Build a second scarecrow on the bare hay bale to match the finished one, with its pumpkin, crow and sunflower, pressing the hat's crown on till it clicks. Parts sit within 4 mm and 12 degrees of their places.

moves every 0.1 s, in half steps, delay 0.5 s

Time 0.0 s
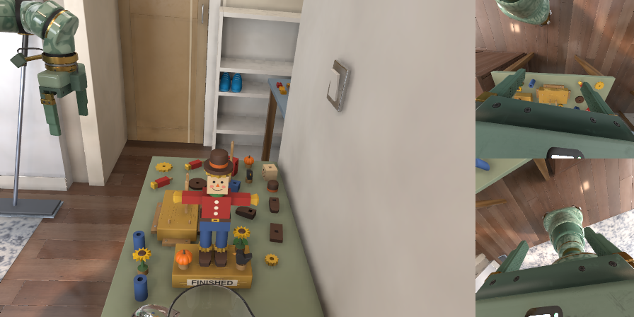C529 R390595368500600500487500401110e401532297 L408591443500600501512499599110e362542498

hold
B501502500
B504509500
B509518500
B513527500
L503502506 B517535500
R500500502 B520543500
B523549500
B525553500
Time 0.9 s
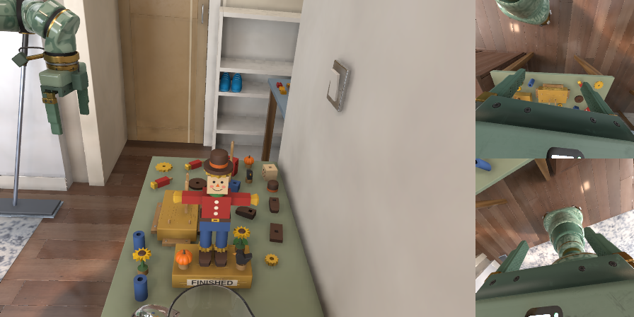C529 R391594371500600501487501401110e403532301 L410590446500600501512499599110e365542501

B527557500
B529560499
L500500500 B529561499
B529560500
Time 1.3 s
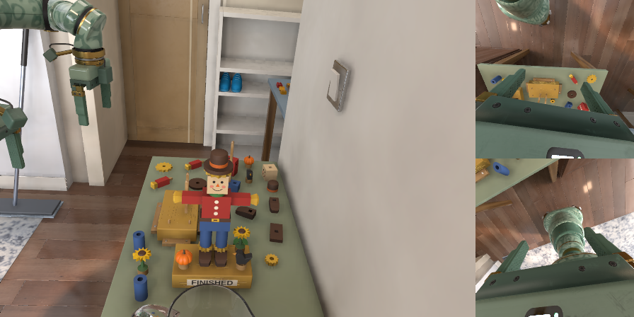C529 R401595386500600501487501401110e411532312 L419590461500600501512499599110e372542513

B528558500
B526555500
B524551500
B522545500
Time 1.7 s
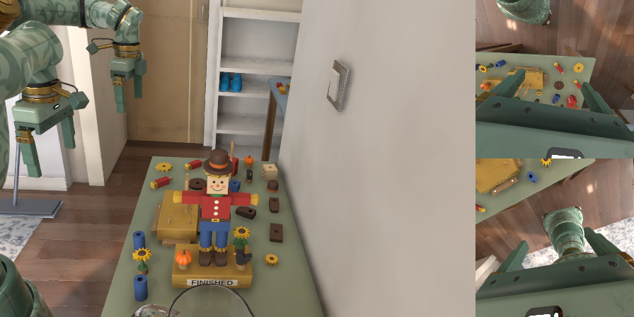C529 R416595410500600500487500401110e426532335 L435591484500600501512499599110e387542536

B519538500
B515531500
B510523500
B506514500
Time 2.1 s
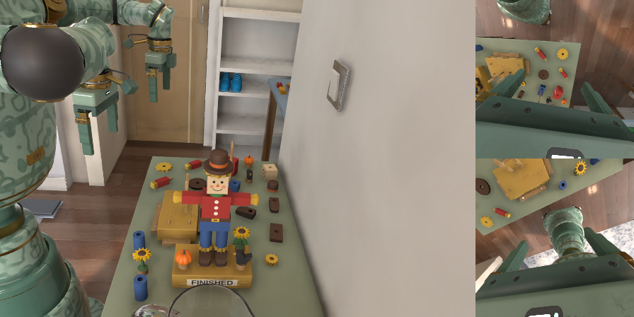C529 R433595436500600500487500401110e444532364 L452591511500600501512499599110e406542565

hold
hold
hold
hold
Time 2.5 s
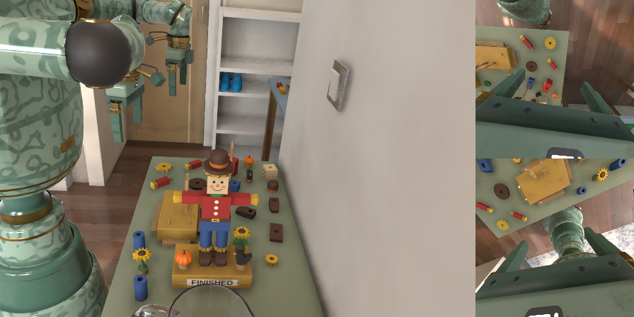C529 R441595448500600500487500401110e451532375 L460591523500600501512499599110e413542576

hold
hold
R500508498e502494502 L500508498e500506500
R500524498e505494505 L500524498e502518502
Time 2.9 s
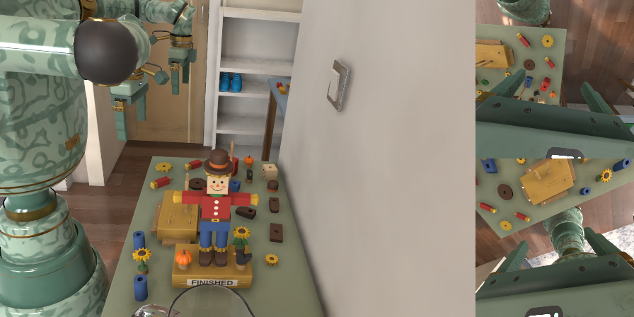C529 R442595450500600500487500401110e453532379 L461591525500600501512499599110e415542580

R502540500500500502500e509514504 L500538500e502530502
R504552499501500504500e510542500 L500548502e502534502
R504560499501500504500e512558500 L500552500500500502500e502534502
R502558500501500504500e512558500 L498548498e502534502
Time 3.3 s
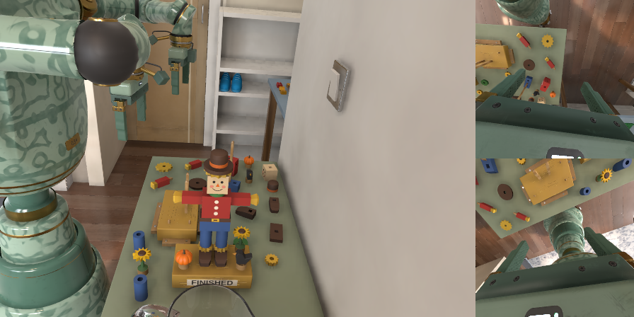C529 R442595450500600500487500401110e453532379 L461591525500600501512499599110e415542579

R502546500501500504500e512550498 L500538500e502530502
R502544500501500504500e512550498 L500538500e500530502
R502546500501500504500e512550498 L498538500e500530502
R502544498501500504500e512548498 L498536500e500528502
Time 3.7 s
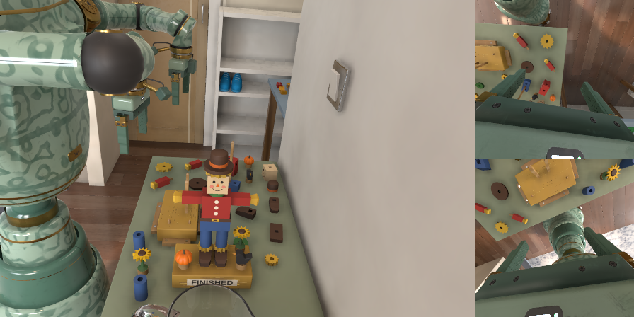C529 R443607450498600501487500401110e456539379 L461602525499600501512499599110e416550580

R502544498501500504500e512548498 L500536500e500526502
R502544500501500504500e512548500 L500534500e500524502
R502540500e512546500 L498530500e498522502
R502528500500500502500e512538500 L498522500500500498500e498518502
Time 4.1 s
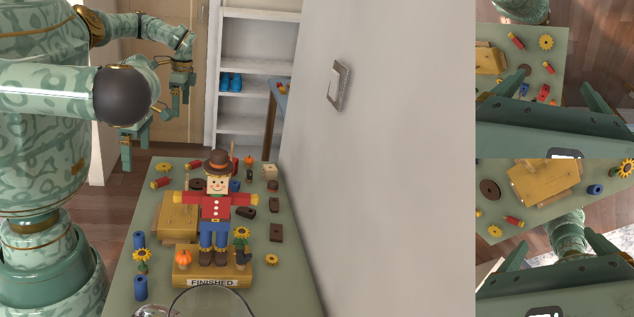C529 R443616450495600501487500401110e458548379 L461610525499600501512499599110e416555580

Re508520500
hold
hold
L498500498
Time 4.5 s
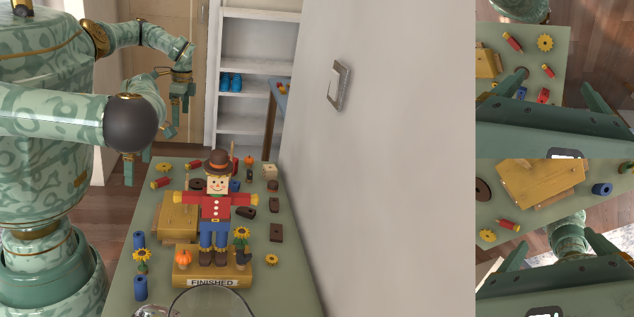C529 R444627450492600502487501401110e461561378 L461619525499600501512499599110e417562581

hold
hold
Re500486502 L498500500
Re500470508
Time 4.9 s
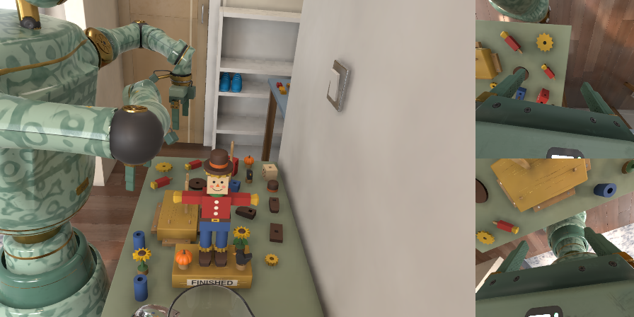C529 R444629449492600502487500401110e462564378 L461619525500600501512499599110e416563581

R499498496e499466504 L500500498
R501490485e498472488 L505500493500502500500
R504480469e494468471 L515498485500506500497
R507462440 L533496471500514502500
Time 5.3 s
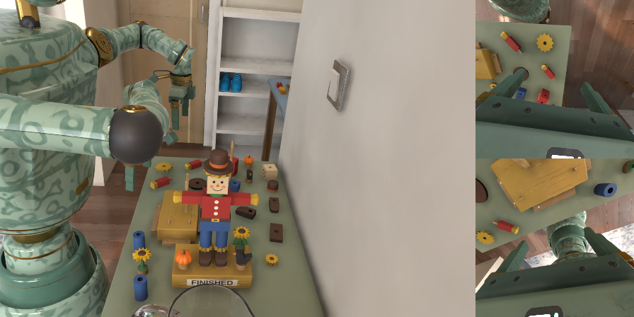C529 R444629450491600502487501401110e462564378 L461620525500600501512499599110e416563581

R508446415 L549494456501524504495
R511434396 L564492441503536506500
R512430392 L573490435503546506494
R510436400 L575490435503550506500e603510432
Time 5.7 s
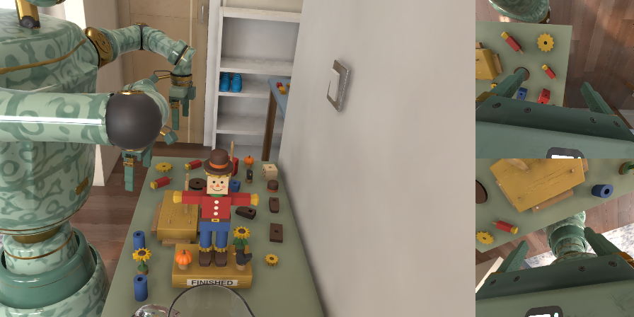C529 R445627447492600502487501401110e462557378 L462620524500600501513499599109e417565581

R507448419 L574492439505554505494e592484436
R504466448 L573496443505556505500e581478434
R502480469 L571502444505556505494e570480432
R502486479 L569510446507558503500e562484431
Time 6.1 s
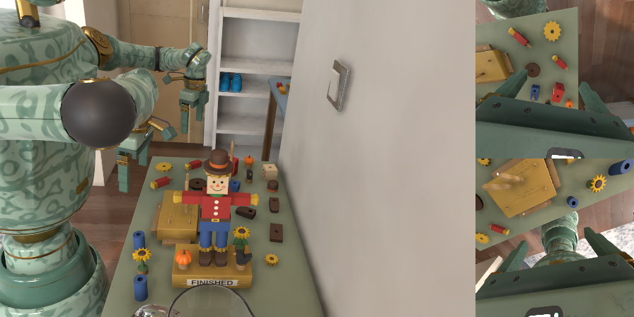C529 R447615428492600502487501401110e456547359 L474618513496600501535500594096e434581572

R501484475 L568516448507558503494e554492429
R504470455 L568524448507558503500e545502426
R507454429 L568530450506558501500e536516422
R510440404 L566538451506558499500e528526421
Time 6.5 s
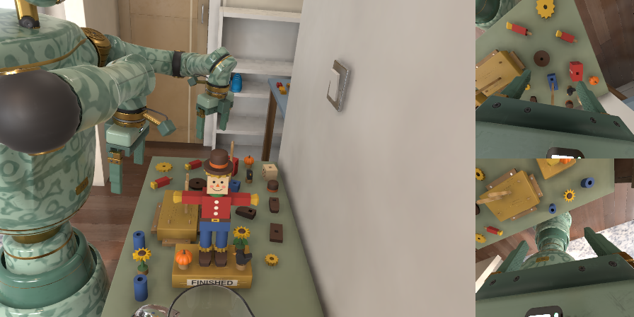C529 R448605413492600502488501401110e446541342 L490617500492599507569500572084e455581557

R512432394 L564546451506558499500e520534421
R511432398 L564552453508556499500e511548417
R509442411 L567558455507554497497
R506458436 L567566455507552497500
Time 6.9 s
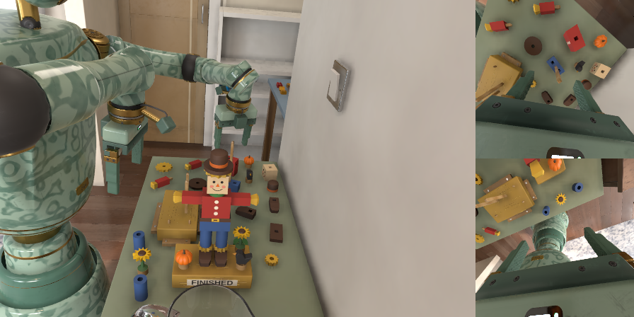C529 R449600405492600502488501401110e440538335 L505621488494599515594501535078e467578540

R505474460 L565568457505548495500
R503488483 L560568464505540495500
L552564472503530495500
L536550485501516496500
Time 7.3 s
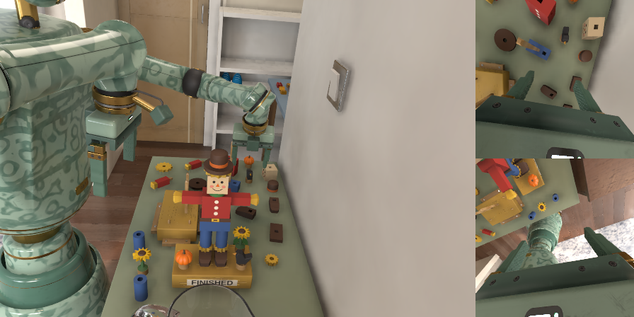C529 R451586383492600502488501401110e421535321 L520631477501598522600501493077e472585521

L520536498501506496500
L509520504
hold
hold
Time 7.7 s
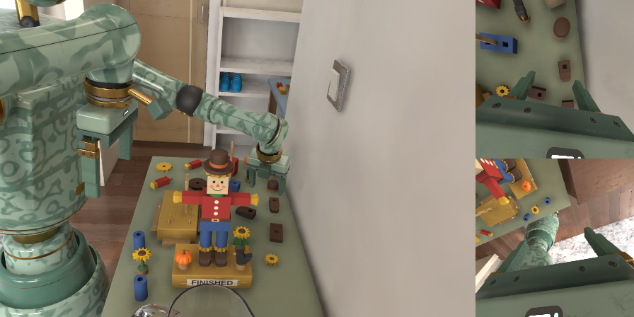C529 R452581376492600502488501401110e413535317 L533646468509596525592502461075e472592501

hold
hold
L500502502
L499508506
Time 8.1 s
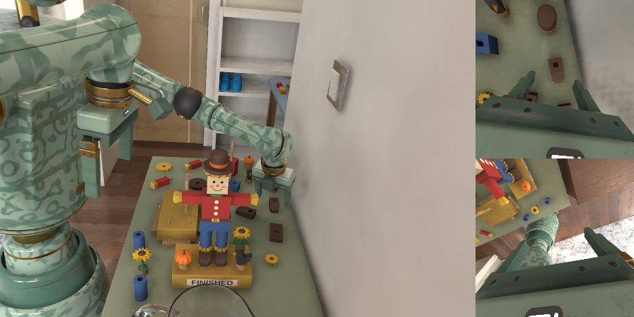C529 R452581376492600501487500401110e413535318 L537652466511596525590501457075e471591493

L500518510498500500500
L502526512
L504528509500498498500
L501522506
L501514506500500500460
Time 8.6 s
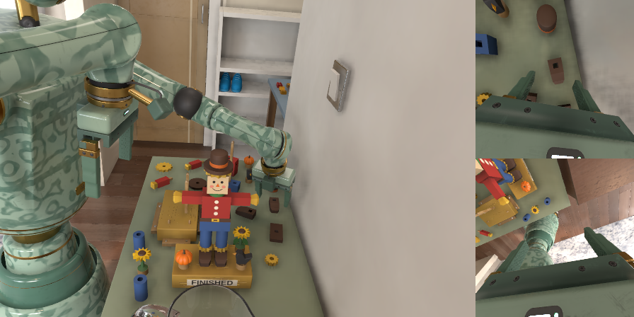C529 R452581376492600501487500401110e413535318 L537652467512596525590500457075e471592493

L501506504500500500460
L500502500500500500466
hold
hold
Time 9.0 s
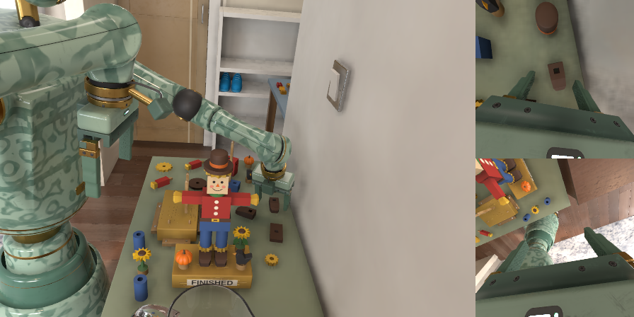C529 R452581376492600501487500401110e413535318 L537658469512596525591500458075e470594493

hold
L498496500500500500493
L498484500
L498468500500502500500
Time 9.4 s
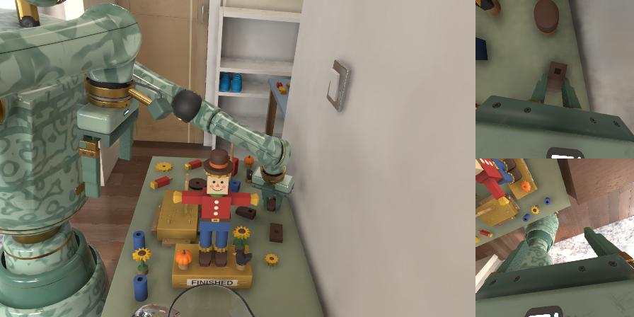C529 R452581376492600501487500401110e413535318 L538660470512596525591500458027e470593492

L490456500500506500500
L482454499500506500500
L478468500500506500500
L478482500500506502500
L480488500500506502500
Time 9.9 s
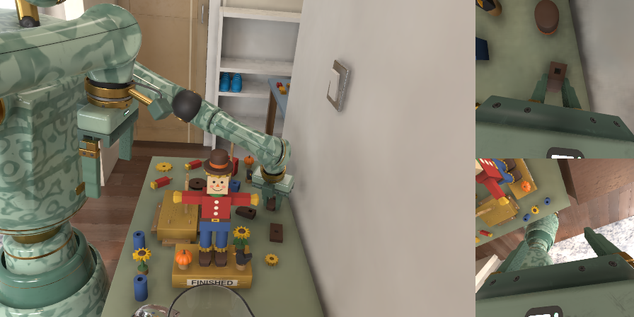C529 R452581376492600502487500401110e413535318 L537658469512596525590500457027e470593493

L479490498500508500500
L460484495500514500500
L440474493500524500500
L421464493500536502500
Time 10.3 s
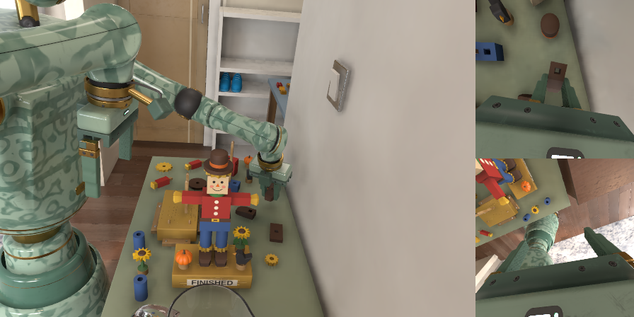C529 R452581376492600502487500401110e413535318 L534649469514596524588499453027e470595502

L409460491500544502500
L415464492500544502500
L429470493501538504500
L452480495501526504500
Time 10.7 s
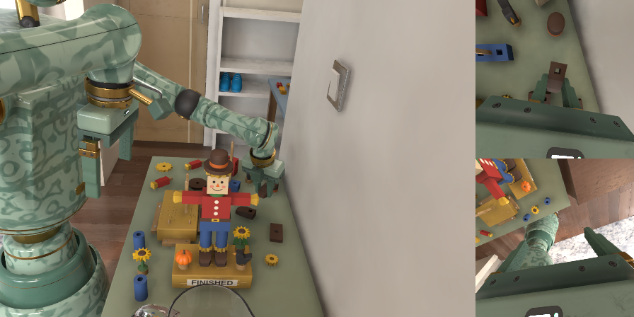C529 R453581376492600502487501401110e413535318 L529647469515596523585499447027e469597507

L473488497500514502500
L481490497500510500500
L477488498500512500500
L458482496500522500500
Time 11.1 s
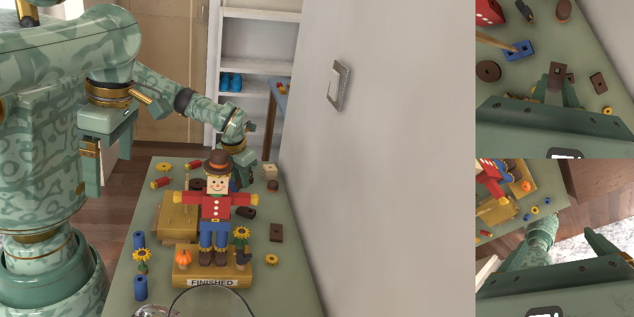C529 R452581376492600502487501401110e413535318 L509638467523596516562499422027e466600521

L438472494500534500500e503478526
L417462491500544500500e508462531
L404458490500546502500e511460524
L407460491502540502500e510462512
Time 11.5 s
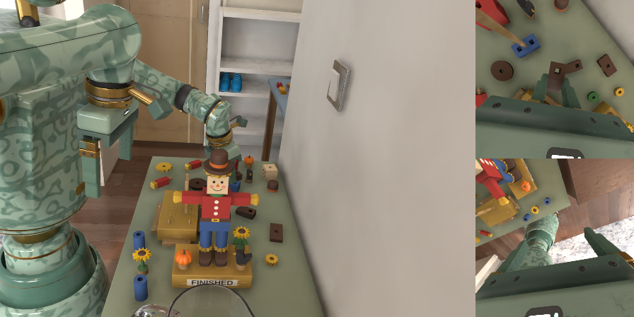C529 R452581376492600502487500401110e413535318 L504635466524596514553499415027e466599524

L417464491502532502500e513464502
L438472494500522502500
L459482498500512502500
L480490500
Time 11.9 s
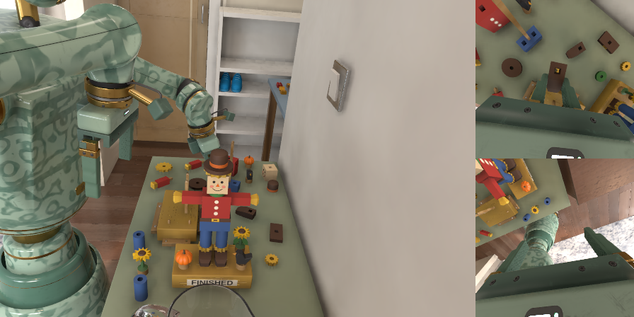C529 R452581376492600502487500401110e413535318 L488628464528596506527498404027e467592530

L494496499
hold
hold
L499500484500502500500
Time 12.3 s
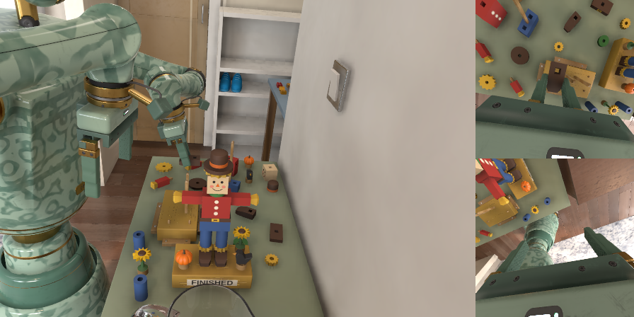C529 R452581376492600502487500401110e413535318 L474622462528596501507499400027e469587530

L500500467
L500502457
L499504453
L500508465
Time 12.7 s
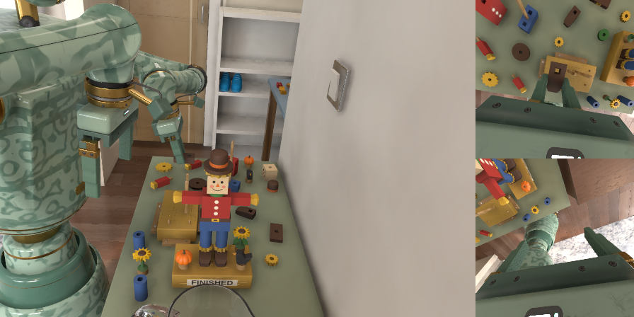C529 R452581376492600501487500401110e413535318 L471621462528596501505499400027e470585530

L499512484500502500500
L499514496e500508498
L500518500e498506502
L500530500e491522504
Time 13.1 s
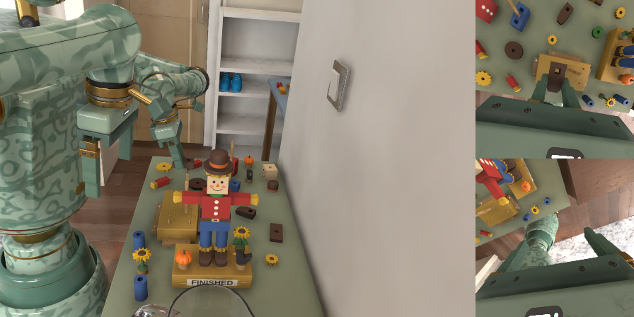C529 R452581376492600501487500401110e413534318 L471621455528596501504500400027e472584524

L498544500e482544503
L500564498e471568506
L500576498e463576507
L498574498e459572508
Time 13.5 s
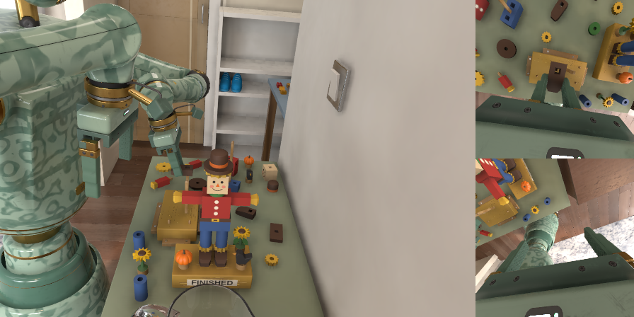C529 R452581376492600501487500401110e413535318 L471624451528596501504500400027e473586519

L498566498
L498546498
L498524500
L498508500
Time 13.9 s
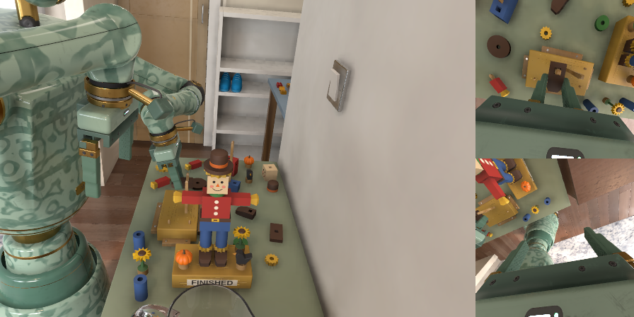C529 R452581376492600501487500401110e413535318 L471636451527596501504500400027e469595520

L498502500
hold
hold
L498500500498500500511
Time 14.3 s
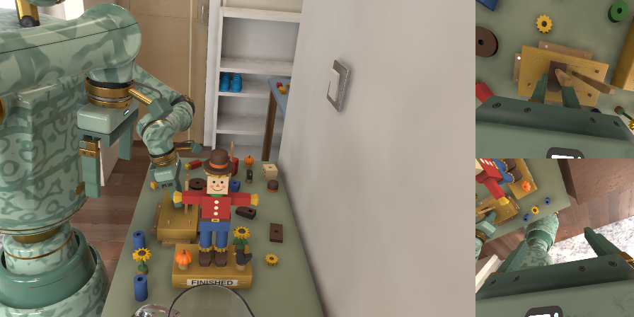C529 R452581376492600501487500401110e413535318 L471649451528596501504500400027e461608521

hold
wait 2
L498492500
L494478499
L490456502
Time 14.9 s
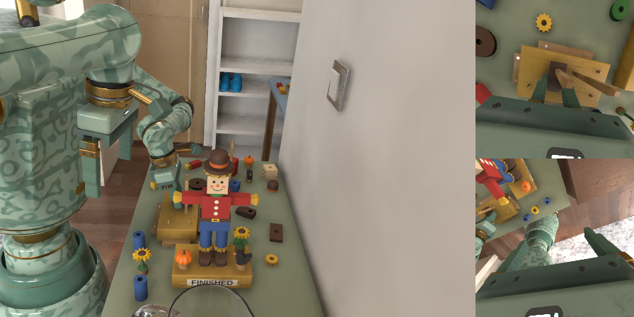C529 R452581376492600502487500401110e413535318 L471649451527596501504500400029e460608522

L491436504
L501424506502498500500
L516424509502494500500e536430499
L527426513502486500507e531428502
